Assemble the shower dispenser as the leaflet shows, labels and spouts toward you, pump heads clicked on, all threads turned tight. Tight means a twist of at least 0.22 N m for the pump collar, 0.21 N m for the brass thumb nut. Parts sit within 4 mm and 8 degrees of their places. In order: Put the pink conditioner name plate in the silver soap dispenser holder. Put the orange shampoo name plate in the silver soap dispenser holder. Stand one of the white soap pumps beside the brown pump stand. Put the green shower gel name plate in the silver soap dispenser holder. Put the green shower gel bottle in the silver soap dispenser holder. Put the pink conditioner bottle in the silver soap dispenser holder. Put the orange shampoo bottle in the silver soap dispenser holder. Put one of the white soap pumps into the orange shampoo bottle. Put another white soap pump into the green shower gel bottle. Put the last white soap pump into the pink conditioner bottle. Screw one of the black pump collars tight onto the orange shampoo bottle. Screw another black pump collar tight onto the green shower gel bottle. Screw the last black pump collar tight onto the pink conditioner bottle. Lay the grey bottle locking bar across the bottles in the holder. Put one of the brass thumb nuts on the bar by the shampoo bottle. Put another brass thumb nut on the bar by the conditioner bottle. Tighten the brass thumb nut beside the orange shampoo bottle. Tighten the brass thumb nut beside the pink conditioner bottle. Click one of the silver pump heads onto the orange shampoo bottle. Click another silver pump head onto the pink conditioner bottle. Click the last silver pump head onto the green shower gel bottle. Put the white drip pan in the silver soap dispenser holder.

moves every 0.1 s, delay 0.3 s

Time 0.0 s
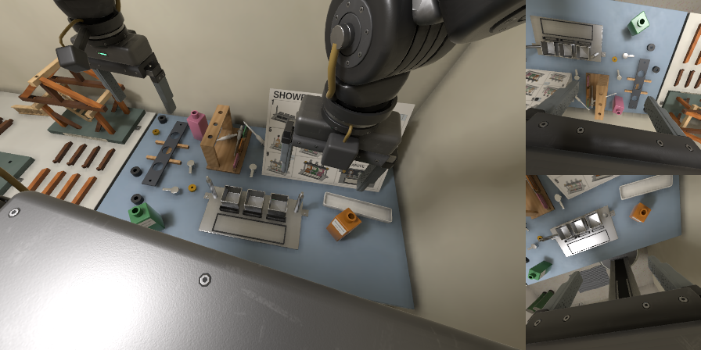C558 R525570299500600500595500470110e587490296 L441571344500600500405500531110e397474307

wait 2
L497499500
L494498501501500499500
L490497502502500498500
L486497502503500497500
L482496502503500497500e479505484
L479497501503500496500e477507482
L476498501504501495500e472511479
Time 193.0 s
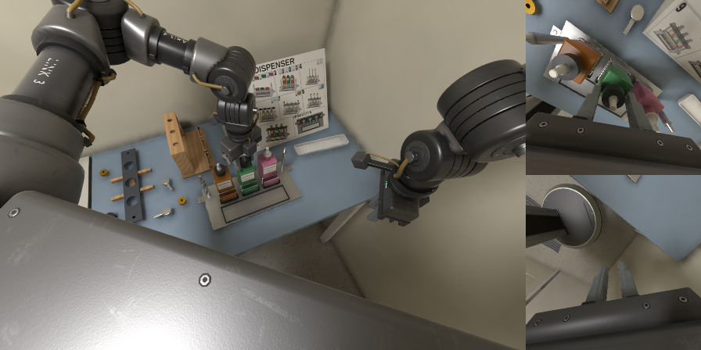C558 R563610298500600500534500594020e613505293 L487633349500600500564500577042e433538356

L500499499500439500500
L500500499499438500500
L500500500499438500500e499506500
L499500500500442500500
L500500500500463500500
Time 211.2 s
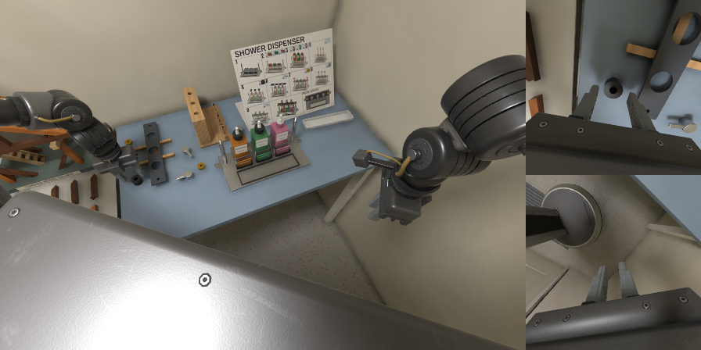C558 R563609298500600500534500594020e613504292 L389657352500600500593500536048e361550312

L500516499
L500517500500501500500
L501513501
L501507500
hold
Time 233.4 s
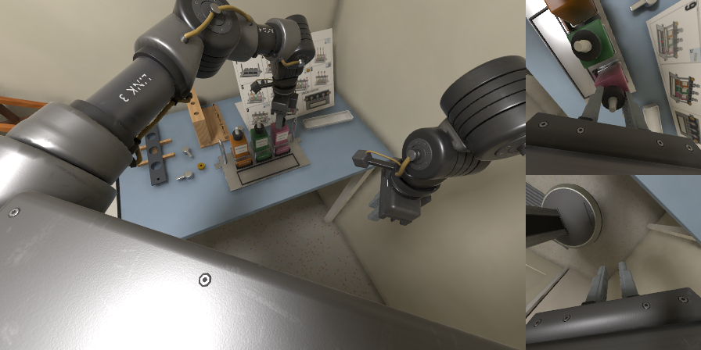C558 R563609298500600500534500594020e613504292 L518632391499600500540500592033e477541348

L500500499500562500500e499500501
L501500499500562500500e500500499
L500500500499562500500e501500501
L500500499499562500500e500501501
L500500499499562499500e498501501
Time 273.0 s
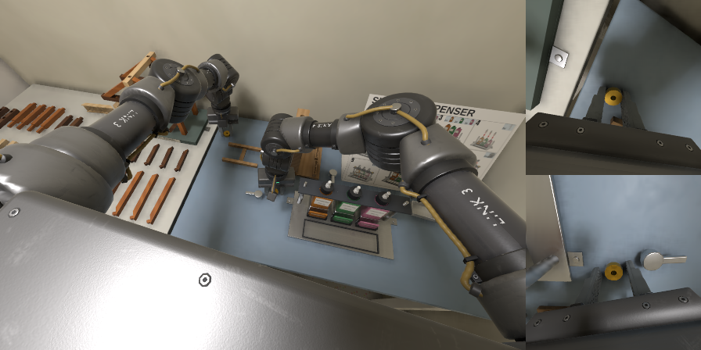C558 R512665339500600500400500497042e558563315 L465665408500600500600500503026e453570352

R500500500500500500460
R500500500500500500473
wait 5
R500484500
R500467500500497500500 L500498500
R500454500500488500500 L501487498500498500500
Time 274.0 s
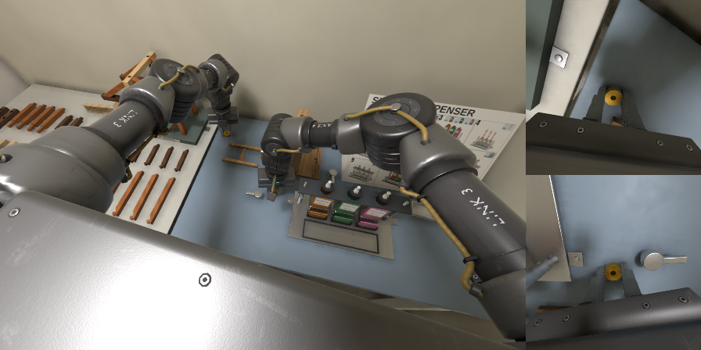C558 R512665339500600500400500497025e557563315 L465665408500600500600500503026e453570352

R502447499499478500500 L505475494500494500500
R510443497500471500500 L515470482500484499500
R520443494500468500500 L527471469500473499500
R534451490500467500500 L535473461500467500500e476482503
R546460487499467500500 L540477457500465500500e492479504
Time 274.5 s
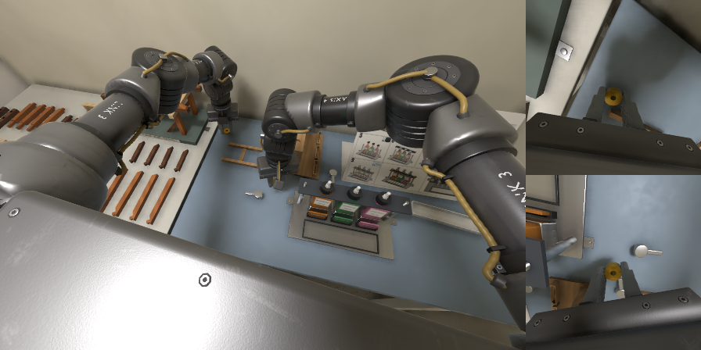C558 R512645339500600500403500476025e561549316 L467658406499600500600501509026e448565353

R554466485499468500500 L542480454499464500500e502479503
R557470485499468500500 L541481454499463500500e510478502
R557472485500468500500 L540481454499463500500e518478502
R556474484500467500500 L540481454499463500500e523477500
R559479483499467499500 L540481453499463500500e527478499
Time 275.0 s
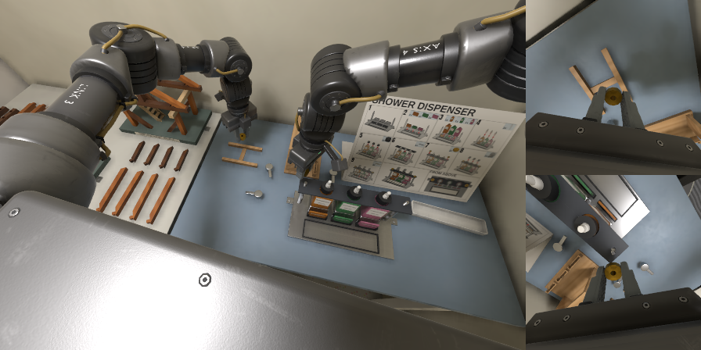C558 R533621333500600500433500426025e581525313 L485645385500600501577499564026e437554355

R561488483499468499500 L540481454499463500500e530480499
R562498483500468500500 L540482453499463500500e533481497
R561503484500468500500 L541481455499463500500e538479494
R562507483500467500500 L540481455499463500500e539480492
R561509483500467500500e546510465 L540481455500464500500e542479488
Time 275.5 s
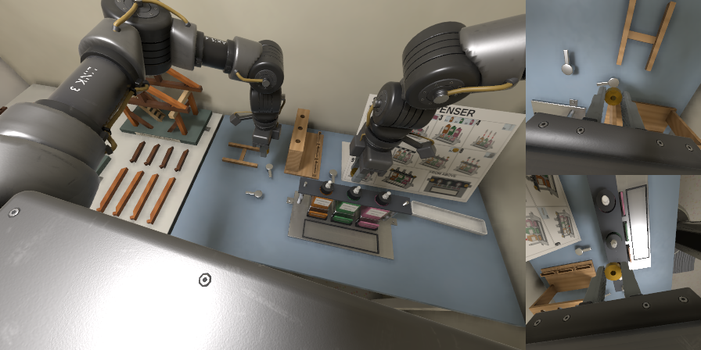C558 R564612324500600500486500401025e607512300 L506636361500600501521499598026e449543356

R557513484500469500500e543518466 L538482456500465500500e541483487
R550518485500471499500e535520471 L535484460500467500500e537492487
R533523491500477499500 L527491469499474500500e529500489
R514525497500484499500 L519499478499482499500
R502517501500491499500 L509502490500491499500
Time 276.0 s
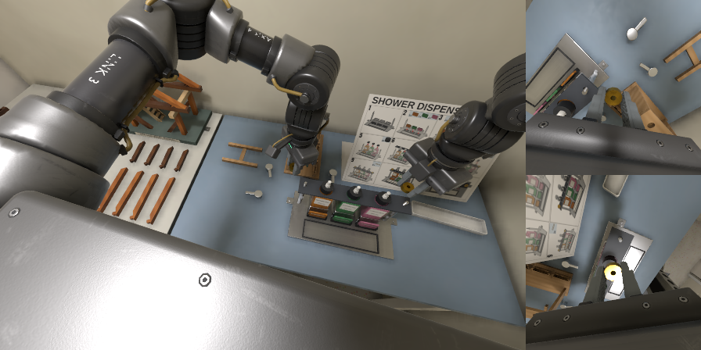C558 R595617316499600500541500409025e632515281 L526626338500600501458499591026e470533351

hold
R498500500500500500500 L499500500
hold
hold
hold
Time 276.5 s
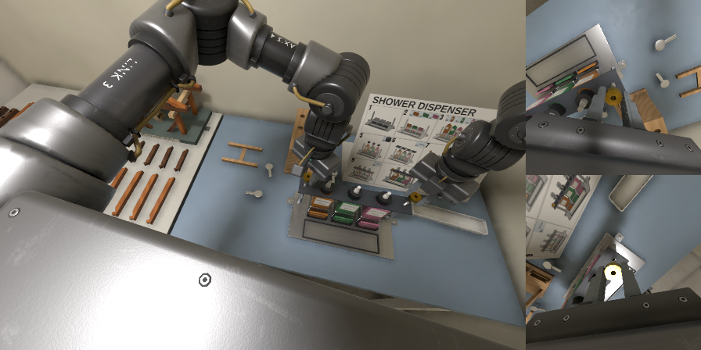C558 R601625314500600500559500419025e637522277 L533625330500600500439500579026e479533346

R499504500 L499505500499500500500
R499509500 L498509500
R499510500 L499510500
R500509501 L500508500
R500507500 L500507499
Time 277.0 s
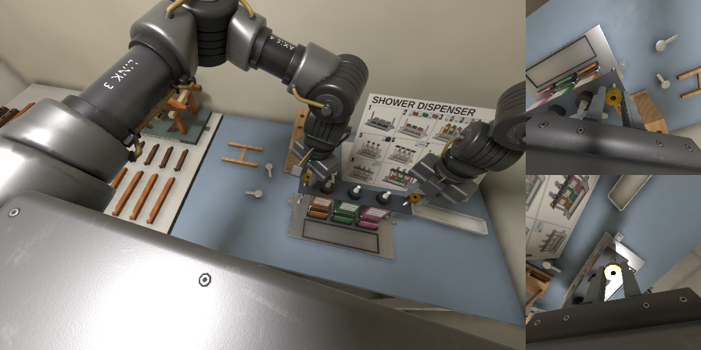C558 R601626313500600500559500419025e637522278 L533626330500600500439500579026e479534347

R500507499500500501500 L500507499
R500507499 L500507500
R500507500 L500508500
R500505500
Re500504501
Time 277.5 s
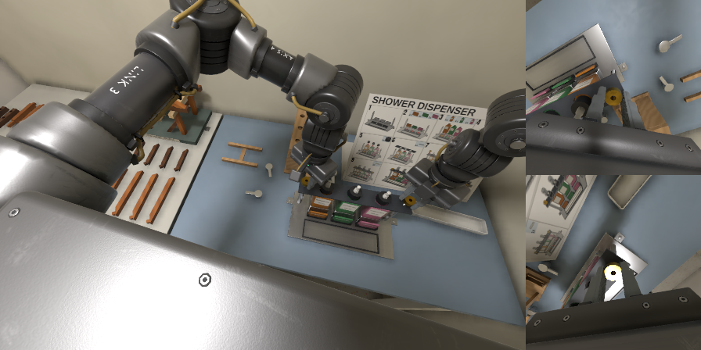C558 R601631314499600500559500419025e637526279 L533630330500600500439500579026e479537347

hold
hold
R500501500500524500500 L500501499500524500500
R500501500500549500500 L500501500500548500500e503490498
R500501500500560500500 L500501499500559500500
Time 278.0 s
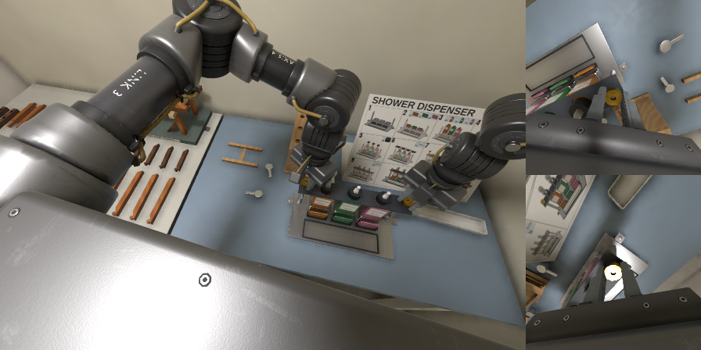C558 R601632314499600500559500419025e638528279 L533632330500600500439500579025e480539347

R500501500499561500500 L500501499500560500500e505486496
R500501500499561500500 L500501499500560500500
R500501499499561500500 L500501499500560500500
R500501499499561500500e502505499 L500501499500560500500e506486495
R500501499499560500500 L500501499500560500500
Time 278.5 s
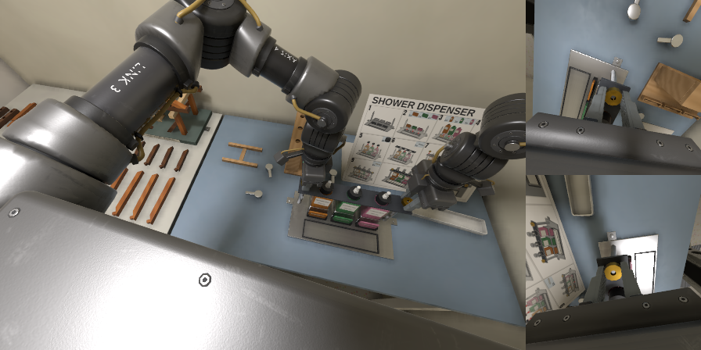C558 R601632314499600500475500403025e639531278 L533632330500600500521500598025e481534346

R500501499499561500500 L500501499500561500500
R500501499499561500500e501505499 L500501499499560500500e508487493
R500501499499561500500 L500501499499560500500
R500501499499561500500 L500501499500560500500
R500501499499561501500 L500501499500560500500e502497498
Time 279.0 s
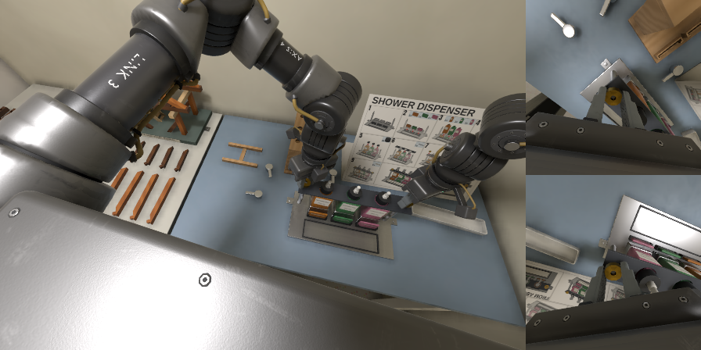C558 R601633314500600500402500478025e640534277 L533632330500600500596500527025e484528344

R500500499499561501500 L500501499500560500500
R500500499499561500500e501503499 L499501499499560500500e499501501
R500500499500561500500 L499501499499560500500
R500500499500561500500 L499501499500560500500e499502501
R500500499499561500500 L499501499500560500500e497505503
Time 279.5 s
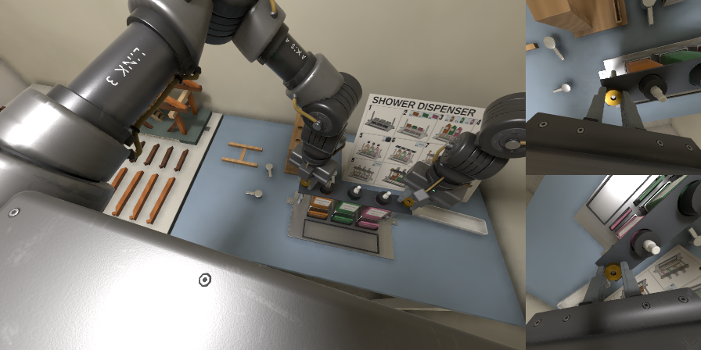C558 R601632314499600500436500577025e641537276 L533632330500600500570500428025e487522341

R500500499499560500500 L499500499499559500500
R500500499500561500500e501504499 L499500499499559500500e499501501
R500499499500561500500e499495501 L499500499500559500500e499502501
R500499500499561500500e498493502 L499500499500560500500e499502501
R500499500499561500500 L499500499499561500500e500500500
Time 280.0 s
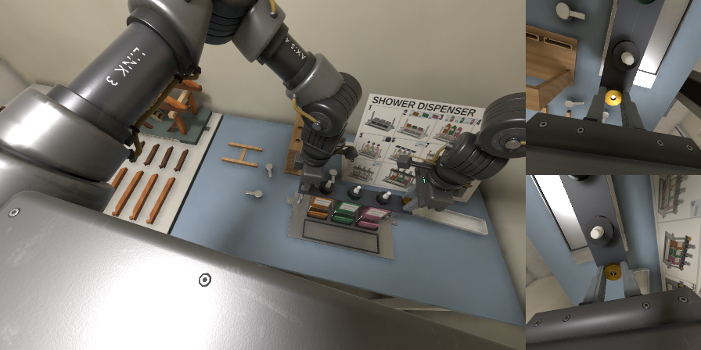C558 R601632314500600500539500592025e642540276 L533632330500600500470500405025e486522341

R500499500500560501500 L500500499499560500500
R500499500500561501500e501504499 L500500499500560500500e501499499
R500499500499557501500 L500500499500556500500
R500499500499537500500 L500500500499536500500
R500499500500515500500
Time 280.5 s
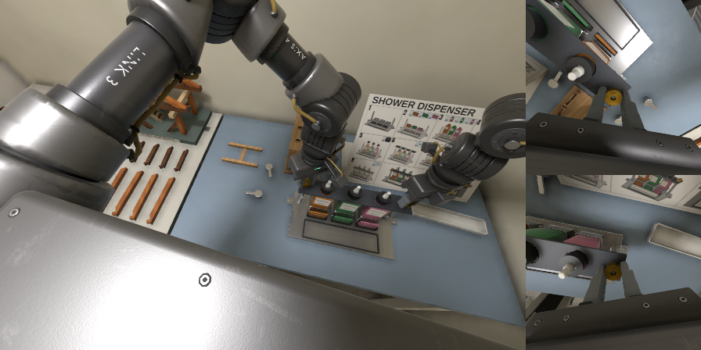C558 R601633314500600500600500508025e642539276 L533632330500600500402500482025e487522341

L500500500500502500500
hold
hold
R500499500500500500510 L500500500500500500510
hold
hold
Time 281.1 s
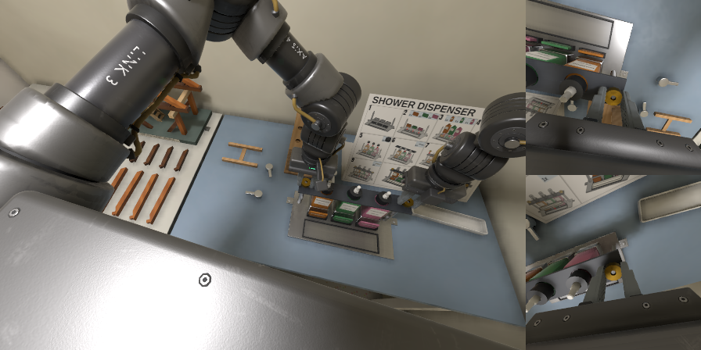C558 R601632314500600500593500465025e642540276 L533632330500600500403500524025e487521340

hold
hold
hold
R500500499500496500500 L499500499500496500500
R500500499500475500500 L499500499500475500500
R499500500500453500500e500494501 L500500500500453500500
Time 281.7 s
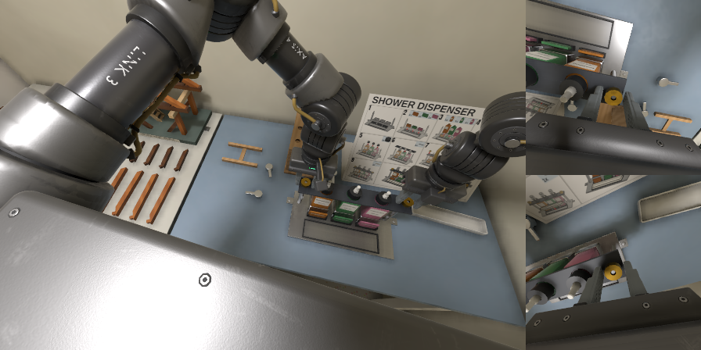C558 R601632314500600500593500464035e642540276 L533632330500600500403500524035e487521340

R499500500500441500500 L500500501500441500500
R499500501500438500500 L500500500500438500500
R500500500500438500500e499495501 L499500500500438501500
R500500500501437500500 L500500500500438501500
R500500500501438501500e499494500 L500500500500438500500
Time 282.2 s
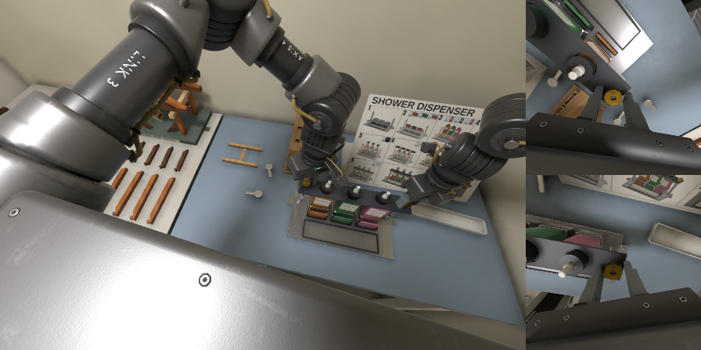C558 R601633314500600500595500530035e641539276 L532633330500600500409500459035e485525343

R500499500500438500500 L500500499501438500500
R500499500500439500500 L500500500501438500500
R499500500500438500500e497494503 L500500500500438500500
R500500500501438500500 L500500500500438500500
R500500500501438500500 L500500500500439501500e498507502
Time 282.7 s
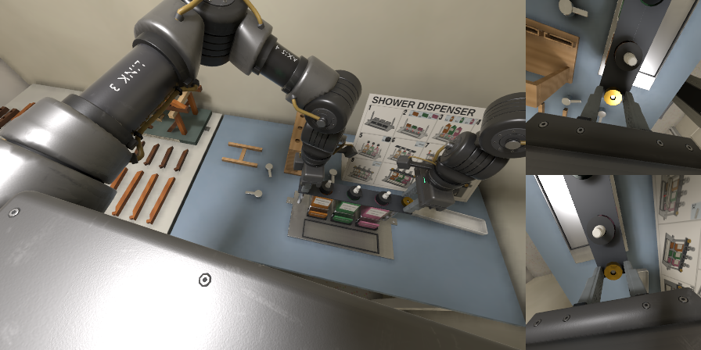C558 R601632314499600500515500599035e641536277 L532632330500600500497500400035e482533346

R500500499500438500500 L500500499500439501500e502500499
R500500499500438500500 L500500499500438500500e501500499
R500500500501438500500 L499500499500438500500e501498499
R500500500501439500500 L499500500500438500500
R500499501501438500500e497492502 L500499500500438501500e501498499
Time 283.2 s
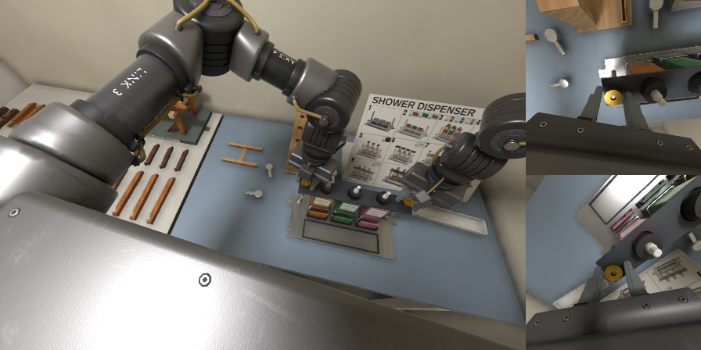C558 R601632314499600500417500556035e640534278 L533632330500600499589500453035e480538347

R500500500500438500500 L499500500500438501500e500499500
R500499500500438500500e501503499 L500499501501438500500e502495499
R499499500500438500500 L500500500500438500500e501499499
R500500499500438500500 L500500500500438500500e500500500
R500500500500438500500 L500500499500438500500e500501500
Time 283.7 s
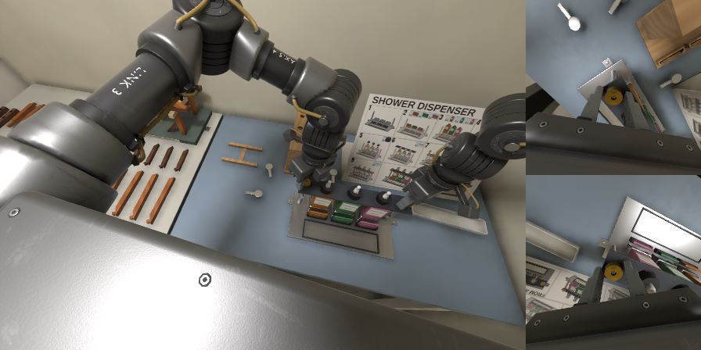C558 R601632314500600500413500451035e639530279 L532632330500600499581501559035e480537347

R500500500500438500500e502502498 L499500500500438500500e500502501
R500500500500438500500 L500500500500438501500e502498499
R500500500500438500500 L500500500500438501500
R500500500501442501500 L500500499500442500500e497507502
R500500499500463501500 L499500500500463500500
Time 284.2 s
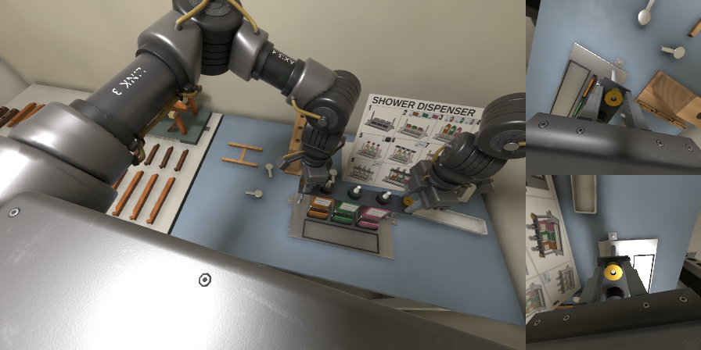C558 R601632314500600500506500400035e639531279 L532632330500600500483500598035e480538347

R499499500500486500500 L500499501500486500500
L500500500
R500500500
R500500500500500500465 L500500500500500500465
hold
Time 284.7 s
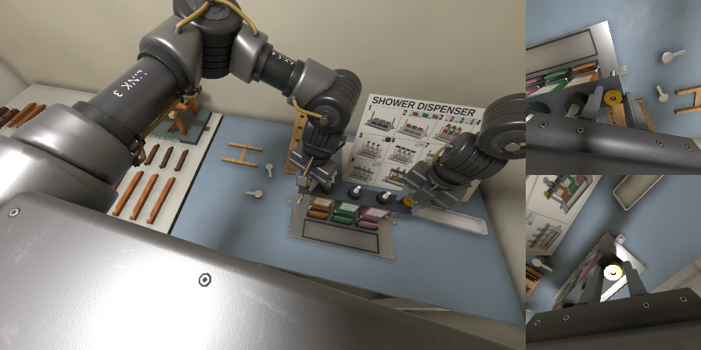C558 R601632314499600500567500425035e639530278 L533632330500600499425500566035e480539347

hold
hold
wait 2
R500500500500504500500 L500500500500504500500
R500500500500525500500 L500500500500525500500
R500500500500548500500 L500500500500548500500
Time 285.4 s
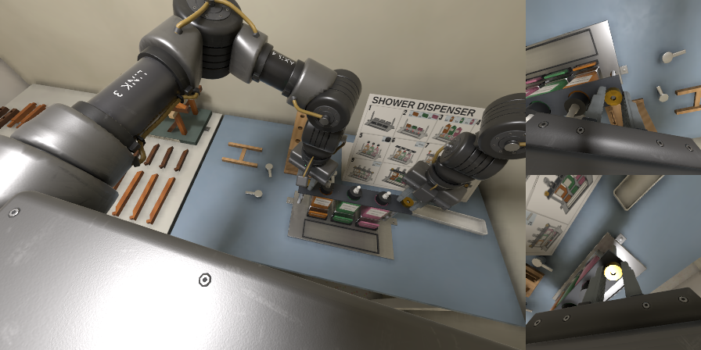C558 R601632314499600500567500425027e639530279 L532632330500600499425500566027e480539347

R500500500500560500500 L500500500500560499500e502486498
R500500500500561500500 L500500499500561499500
R500500500499561500500 L500500499500561500500
R500500499499562500500 L500500499500562500500e506485495
R500500499500562500500 L500500499499562500500
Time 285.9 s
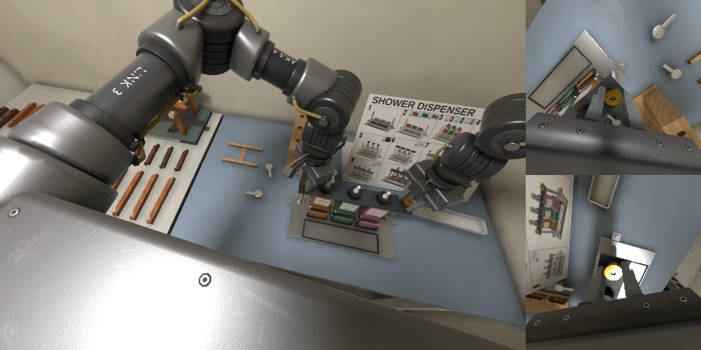C558 R601633314499600500516500401027e639532278 L532632330500600500473500596027e481536347

R500500499499562500500e500503500 L500500499500562500500
R500500499499562500500 L500500499500562500500
R500500499499562500500 L500500499499562500500e507484493
R500500499500562501500 L500500499499561500500
R500500499500562500500 L500500499500562500500
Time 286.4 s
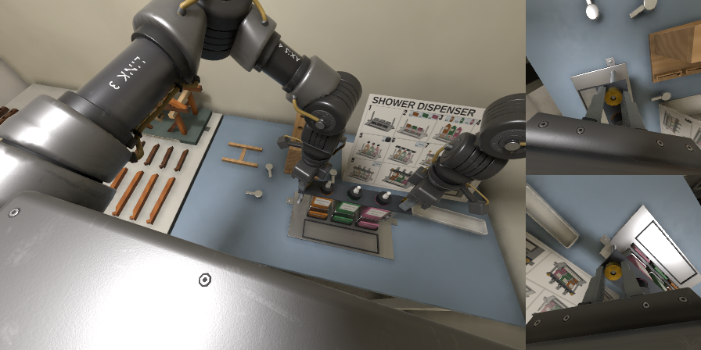C558 R601632314500600500419500442027e641535277 L532632330500600500574500567027e483529344

R500500499499562500500 L500500499500562500500e502497498
R500500499499561501500e502503498 L500500499500562500500
R500500499499562500500 L499500499499562500500e499501501
R500500499500562500500 L499500499500562500500e497504503
R500500499500562500500e501501499 L499500499500561500500
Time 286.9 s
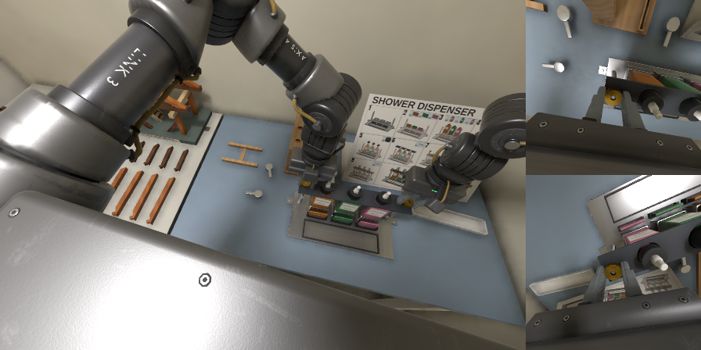C558 R601632314500600500412500548027e641538276 L532632330500600500593500463027e486523341

R500500499499562500500e499496501 L499500499499562500500e499501501
R500500499499562500500 L499500499499562500500e499502501
R500500499499562500500 L499500499499562500500e497501502
R500500499499562500500 L499500499499561500500e500500500
R500500499499561500500 L499500499499561500500e498503502
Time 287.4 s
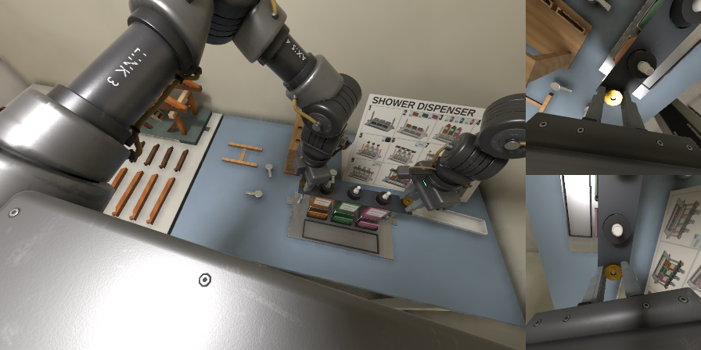C558 R601633314499600500504500600027e642539276 L533633330500600500508500400027e487523341

R500500500499562500500e500495501 L499500499499562500500
R500500500499562501500e498493502 L499500499499562500500e499502501
R500500500499562501500 L499500500500562500500
R500500500499558500500 L500500500500558500500
R500500500500537500500 L500500500500537501500
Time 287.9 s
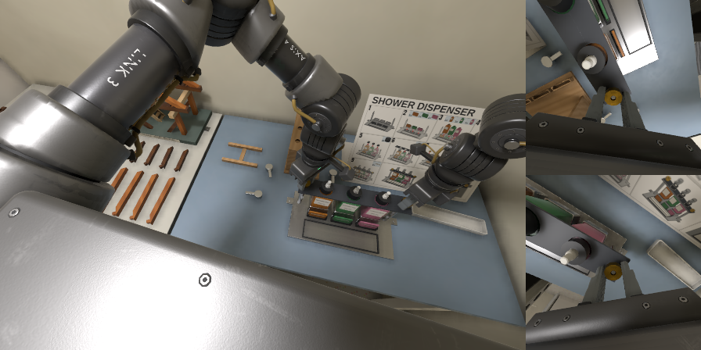C558 R601633314500600500591500541027e642540276 L533633330500600500414500449027e486523341

hold
R500500500500502500500 L500500500500502500500
hold
hold
R500500500500500500510 L500500500500500500510
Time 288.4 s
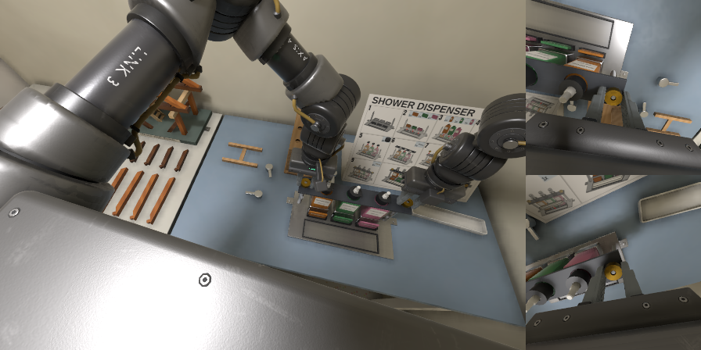C558 R601633314500600500594500465027e642541276 L533633330500600500403500524027e488521340

R500500500500500500508 L500500500500500500508
hold
hold
hold
hold
R499500500500496500500 L499500500500496500500
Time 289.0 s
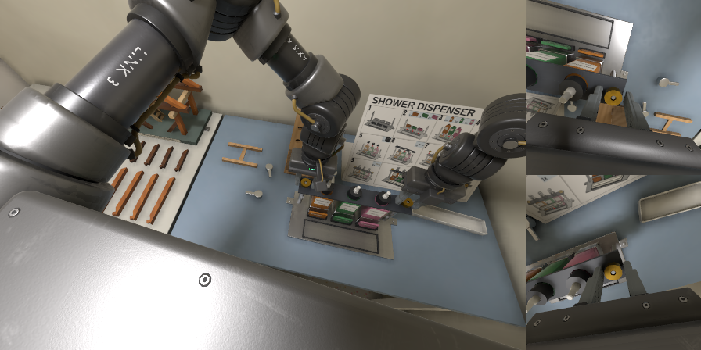C558 R601633314500600500593500465035e642541276 L533633330500600500403500524035e488521340

R499500500500475500500e499496501 L499500500500475500500
R500500500500453500500 L500500500500452500500
R500499500500441500500e499494501 L500500500500441500500
R500499500500438500500 L500499500500439500500
R500500499500437500500e498493502 L499500500500438501500
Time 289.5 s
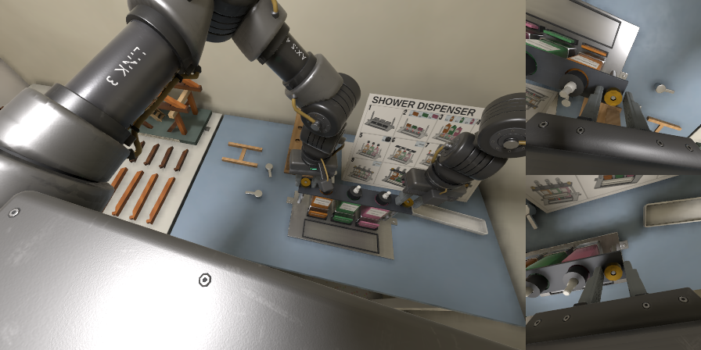C558 R601632314500600500599500487035e641539276 L532632330500600500400500501035e487521340

R500501499500438500500 L499501499500438501500
R500499500501439500500 L500500500500438500500
R499499500501438501500e499493500 L500500500500438500500
R499500500500438500500 L500500500500439500500
R500500500500438500500 L500500500501438500500
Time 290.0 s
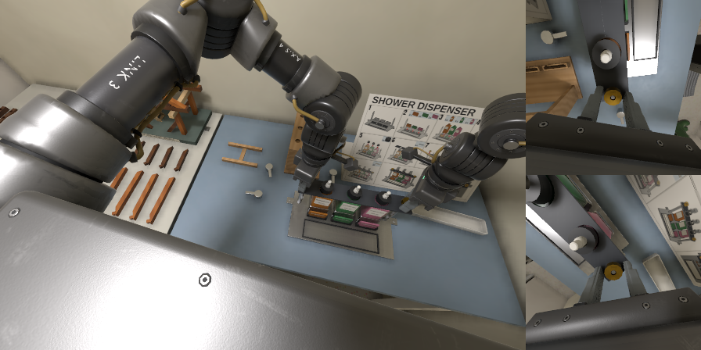C558 R601633314500600500555500583035e641537277 L532633330499600499455499411035e483529344

R500500500500439500500e499494501 L500500500501438501500
R501500500501438500500 L500500500500437501500
R500500500501437500500 L500500499500438500500e500501500
R500500500500438500500 L499500499500438500500
R499499500500438500500e497492503 L500499500500438500500e500497499
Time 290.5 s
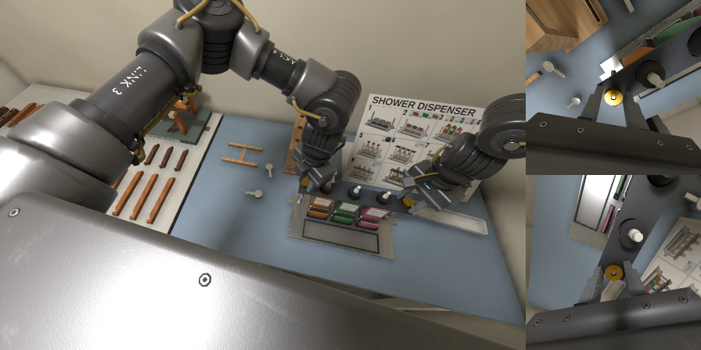C558 R601633314499600500450500587035e640534277 L533633330499600500560500420035e481537347

R500499500501438500500 L499500500500438501500e500499500
R500499500501438500500e501502499 L500500500500439501500e501498499
R500500499500439500500 L500500499500439500500e500500500
R500500500500439500500 L500500500501438500500e500502500
R500500500500438500500 L500500500500438501500e502499499
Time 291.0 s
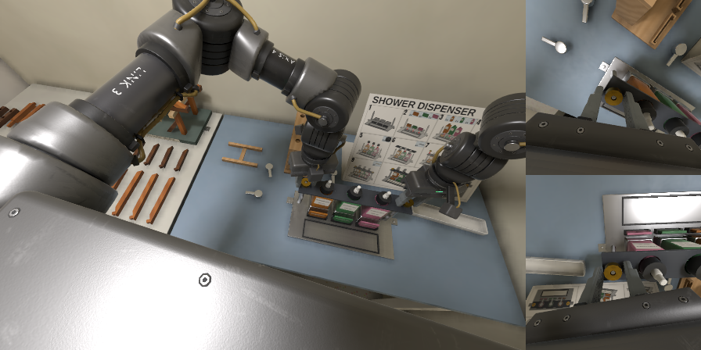C558 R601632314500600500400500493035e639530278 L532632330500600499598500519035e480537347

R500500500500438500500e500501500 L499500500500439500500
R500500500501438500500e503506497 L499499500500438500500e500498500
R500500500501439501500 L500501499500438500500e500500500
R500499500500438500500 L501499500500438500500e500498500
R500500500500439500500 L500500500500439500500e500501500
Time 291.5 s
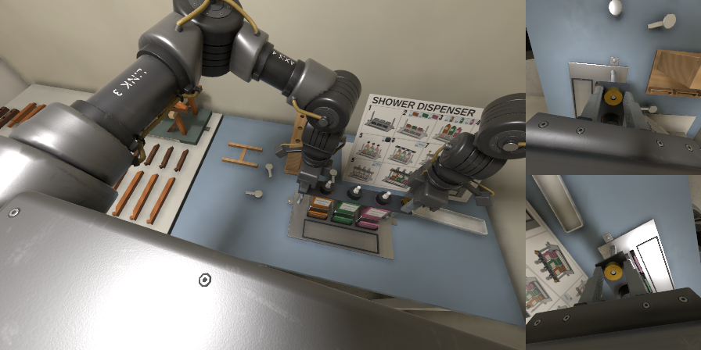C558 R601633314500600500462500407035e639531279 L532633330500600500527500596035e480538347

R499500500500442500500 L499500501500442501500
R499500500500462500500 L499500500500462500500
L500500499500485500500
R500500499500498500500 L500500500
hold
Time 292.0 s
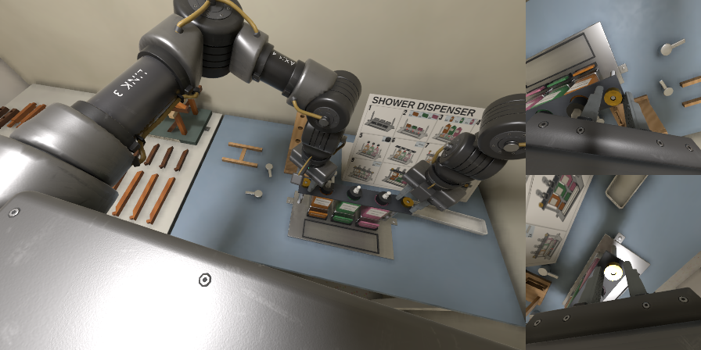C558 R601633314499600500562500422035e639530279 L533633330499600499429500570035e480539347

hold
hold
R500500500500500500465 L500500500500500500465
hold
hold
hold
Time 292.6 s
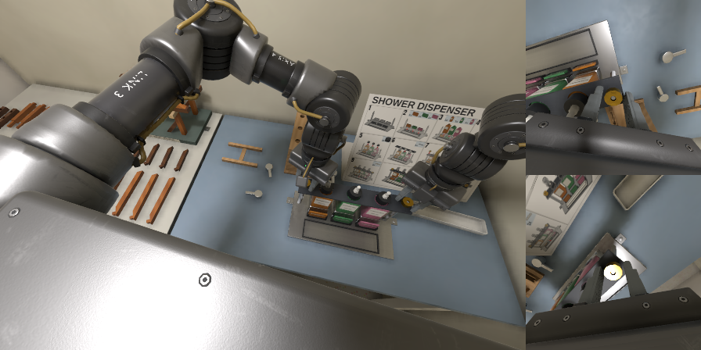C558 R601633314499600500566500425035e638530279 L532633330500600500425500567035e480540347

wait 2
R500500500500513500500 L500500500500513500500
R500500500500537500500 L500500500500537500500e503489498
R500500500500555500500 L500500500500555500500
R500500500500561500500 L500500500500561500500
R500500500499562500500 L500500499499562500500e505486496
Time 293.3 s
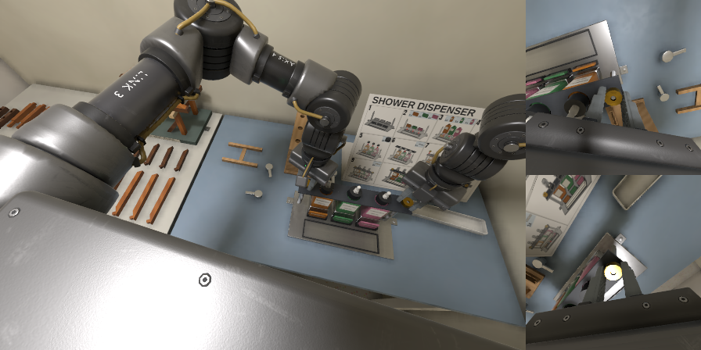C558 R601633314499600500561500421026e638530279 L533633330499600500430500571026e480540347

R500500500499561500500 L500500499499562500500
R500500499500562500500e501504499 L500500499499562500500
R500500499500563500500 L500500499499562500500
R500500499499562500500 L500500499500562500500e506484494
R500500499499562500500 L500500499500562500500
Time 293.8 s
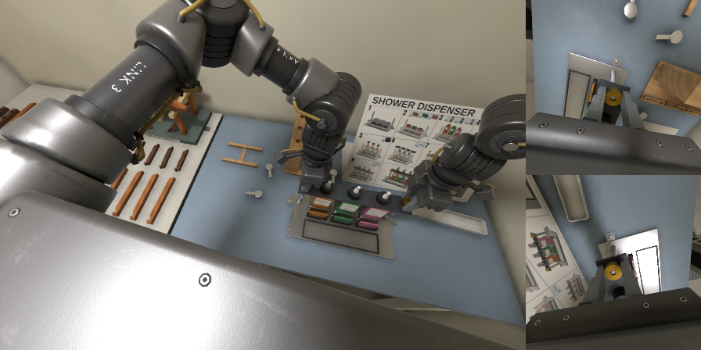C558 R601633314500600500463500407026e640534278 L533633330499600500527500596026e482533345

R500500499500562500500 L500500499500562500500
R500500499500563500500e501504499 L500500499500563500500
R500500499500562501500 L500500499499562500500e503494497
R500500499500562500500 L500500499499562500500e501498499
R500500499499562500500 L500500499500562500500e499501501
